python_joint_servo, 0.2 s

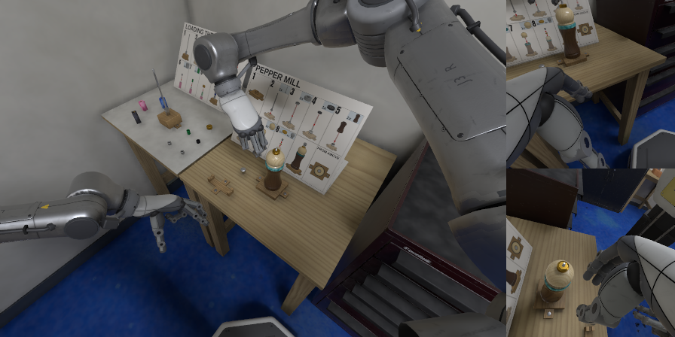R joints 103 26 -111 66 -50 98 30, 580 -56 203, 13 -12 -98, -93 -35 -8, 39, tips 14 23 134, 26 77 135, 7 79 136, -11 44 71. L joints 48 74 -78 136 76 -28 21, 400 145 63, -39 -28 -88, -59 81 0, 104, tips 9 10 133, 26 -111 135, 7 -113 135, -11 -43 71. Torso joints 729. Base. Camera 133 -6 623, 64 -7 -76, -11 -99 0
right.servo_j([1.806, 0.457, -1.942, 1.146, -0.877, 1.704, 0.529])
right.gripper.move(0.039)
right.move_thumb(0.014, 0.023, 0.134)
right.move_index(0.026, 0.077, 0.135)
right.move_middle(0.007, 0.079, 0.136)
right.move_ring(-0.011, 0.044, 0.071)
left.servo_j([0.829, 1.292, -1.364, 2.375, 1.335, -0.492, 0.369])
left.gripper.move(0.104)
left.move_thumb(0.009, 0.010, 0.133)
left.move_index(0.026, -0.111, 0.135)
left.move_middle(0.007, -0.113, 0.135)
left.move_ring(-0.011, -0.043, 0.071)
torso.move(0.729)
base.move(0.000, 0.000, 0.000)

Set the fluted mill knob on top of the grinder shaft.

right.servo_j([1.803, 0.430, -1.936, 1.126, -0.939, 1.702, 0.395])
right.gripper.move(0.035)
right.move_thumb(0.014, 0.025, 0.134)
right.move_index(0.026, 0.075, 0.135)
right.move_middle(0.007, 0.077, 0.136)
left.move_index(0.026, -0.113, 0.135)
left.move_middle(0.006, -0.113, 0.136)
